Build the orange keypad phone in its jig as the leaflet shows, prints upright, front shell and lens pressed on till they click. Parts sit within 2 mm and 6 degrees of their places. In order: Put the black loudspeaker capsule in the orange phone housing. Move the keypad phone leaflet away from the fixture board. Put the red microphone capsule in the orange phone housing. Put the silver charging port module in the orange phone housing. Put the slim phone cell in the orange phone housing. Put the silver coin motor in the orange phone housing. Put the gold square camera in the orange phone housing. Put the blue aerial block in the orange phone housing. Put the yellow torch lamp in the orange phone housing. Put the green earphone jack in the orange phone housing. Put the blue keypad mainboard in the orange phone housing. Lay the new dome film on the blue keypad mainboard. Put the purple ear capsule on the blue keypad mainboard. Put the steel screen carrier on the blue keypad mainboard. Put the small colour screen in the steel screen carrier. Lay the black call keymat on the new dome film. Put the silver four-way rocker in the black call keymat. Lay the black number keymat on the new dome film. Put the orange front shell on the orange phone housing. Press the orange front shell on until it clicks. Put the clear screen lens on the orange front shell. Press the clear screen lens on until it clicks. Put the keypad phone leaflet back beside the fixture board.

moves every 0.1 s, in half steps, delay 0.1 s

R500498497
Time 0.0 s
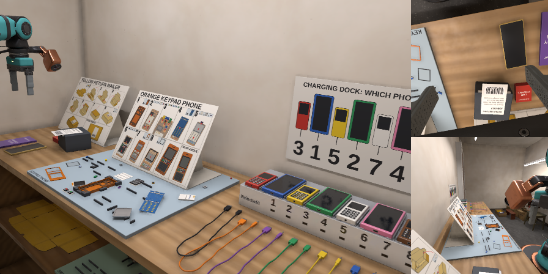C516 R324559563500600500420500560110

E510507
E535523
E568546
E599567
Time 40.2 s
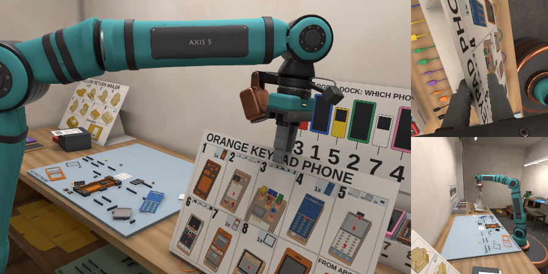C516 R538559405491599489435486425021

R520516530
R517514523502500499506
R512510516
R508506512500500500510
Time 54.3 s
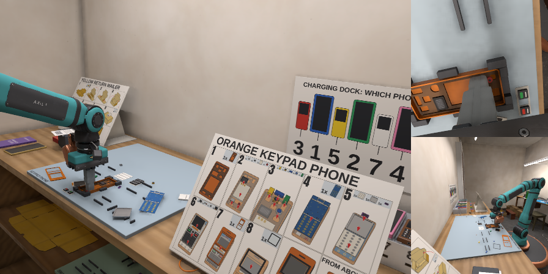C516 R410621490500600500435500424000

R498500494
R498500494
R498498494
hold
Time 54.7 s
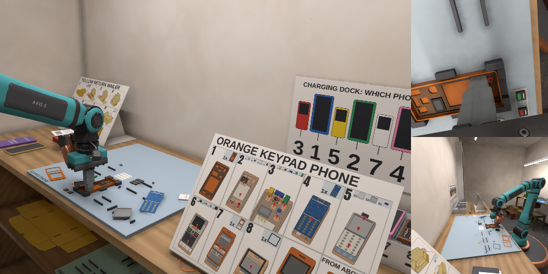C516 R410621489500600500435500424000

hold
R500498500
R501498502
R503496503
R503492503
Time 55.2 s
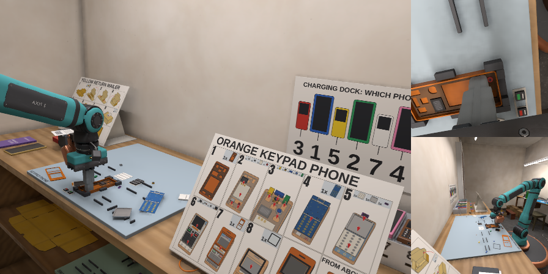C516 R410621489500600500435500424000

R501486502
R500482500
R499476498
R499474498
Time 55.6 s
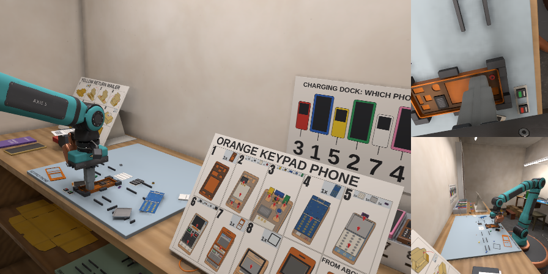C516 R410620489500600500435500424000

hold
hold
hold
hold
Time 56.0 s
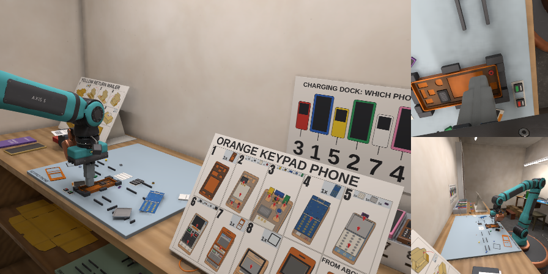C516 R410617489500600500435500424000

R505486525500502500516
R511474556500506500500
R515470592500512500500
R520476615500516500500
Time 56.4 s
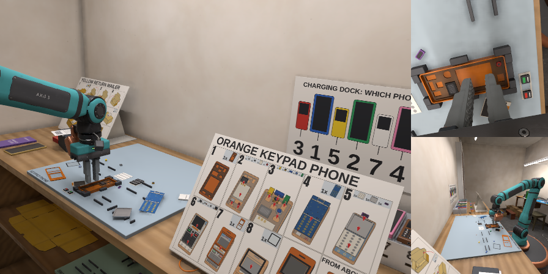C516 R411614495500600500434500425016

R521484629500520500500
R522492634500522500500
R523496636501524499500
R523498634503526500500
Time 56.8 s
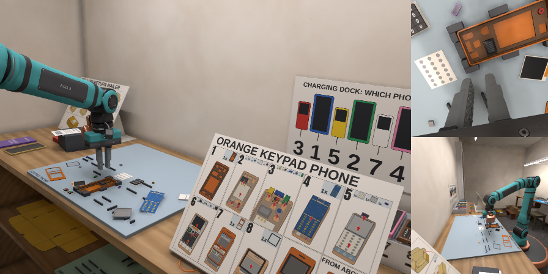C516 R415612516500600499426499433016

R522502633503524500500
R522506628502524501500
R519514609500518500500
R514518585501512498500
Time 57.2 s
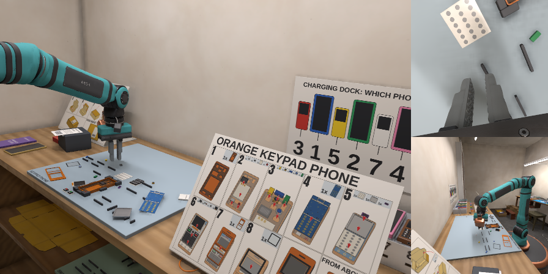C516 R419613538500600499417499444016

R508514550
hold
hold
R501498498502500501500
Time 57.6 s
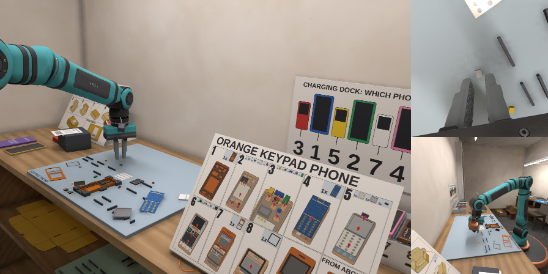C516 R420615547500600500415500447016

hold
hold
hold
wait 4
R500510496
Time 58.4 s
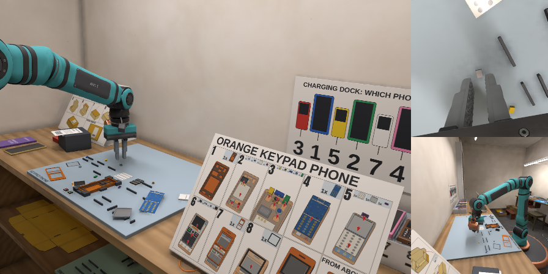C516 R420615547500600500415500447016

R500520496500498500500
R500528496
R499528497
R499522497
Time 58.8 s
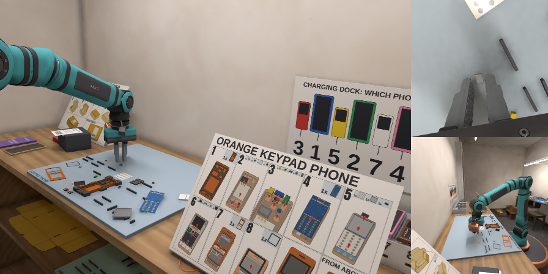C516 R421619547500600500415500447016

R501514498
R501506498
R501502498
hold
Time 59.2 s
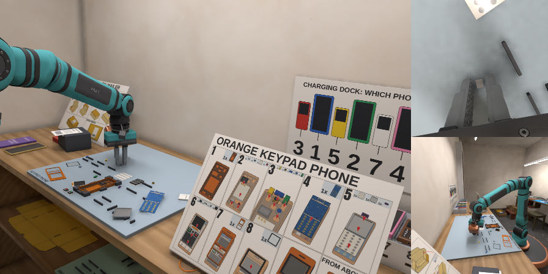C516 R421621547500600500415500447016

R499498497500500500497
hold
hold
R499498497500500500497
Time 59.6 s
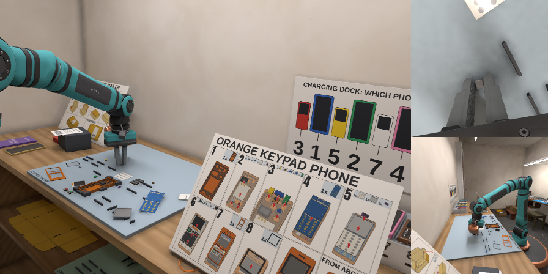C516 R421622547500600500415500447013

hold
R501498498500500500497
hold
hold
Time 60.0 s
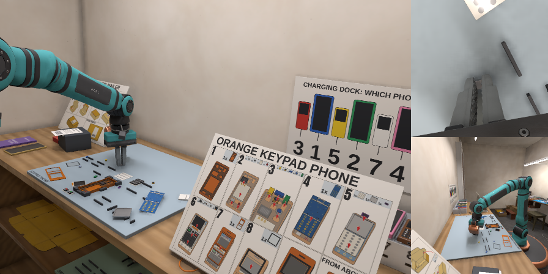C516 R421622547500600500415500447008

R499494497
R498488496
R496470488
R492452471500498500500
R484444435500494500500
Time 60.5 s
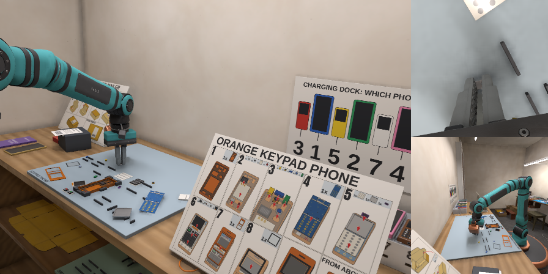C516 R420620546500600500415500447008

R474448399500488500500
R465462370500482500500
R460478355500476500500
R459492348500472500500
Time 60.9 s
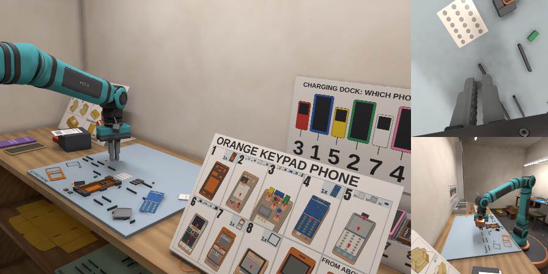C516 R417612533500600500419500442008

R459498347500472500500
R460506349500474500500
R463514360499476501500
R470526386499482501500
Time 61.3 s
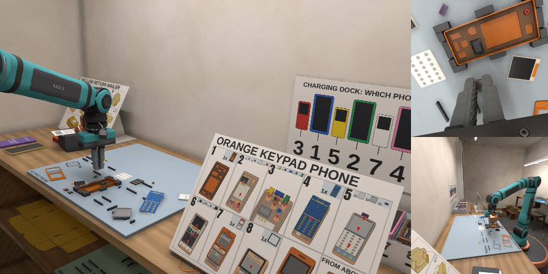C516 R410612508500600501429501430008

R475534416499488501500
R486528451
hold
R498504491
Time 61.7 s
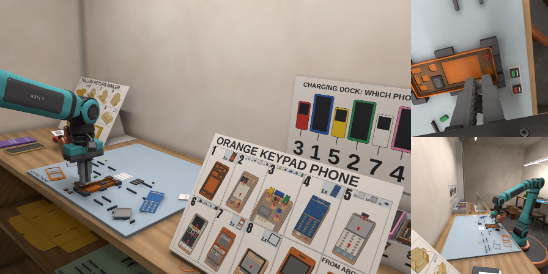C516 R406616492500600500435500424008

hold
hold
hold
R500506497
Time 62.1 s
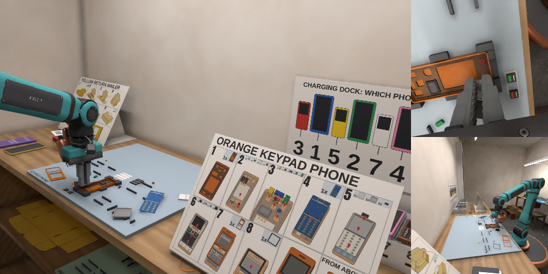C516 R405617491500600500435500424008

R502514499
R502514499
hold
R499502498
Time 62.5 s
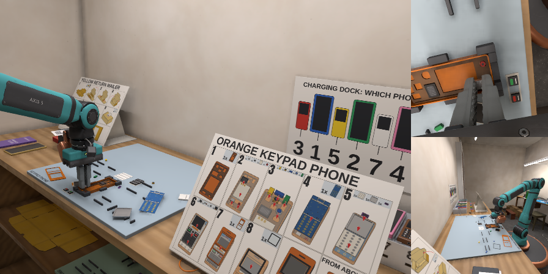C516 R406619491500600500435500424008

R499500498500500500504
hold
hold
hold
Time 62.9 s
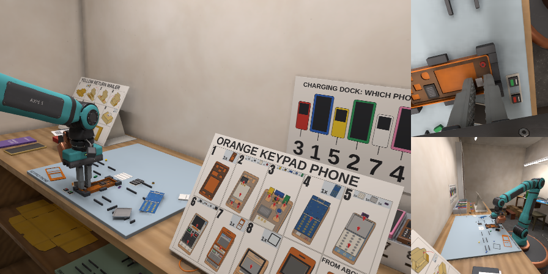C516 R406620491499600500435500424012

hold
R500496500
R500492500
R500488500
R500488497
R500490497
hold
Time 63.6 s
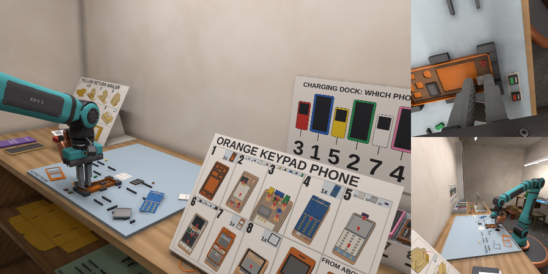C516 R406618491499600500435500424012

hold
hold
R508502509502500499488
R516506518
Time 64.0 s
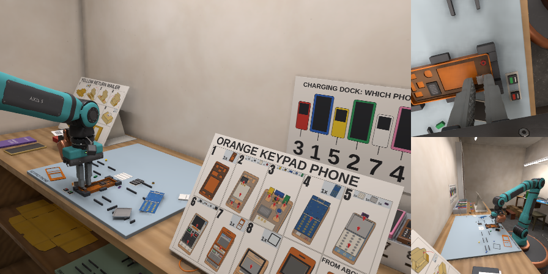C516 R406618491500600500435500424012

R516512518
R509516511
R501514502
hold
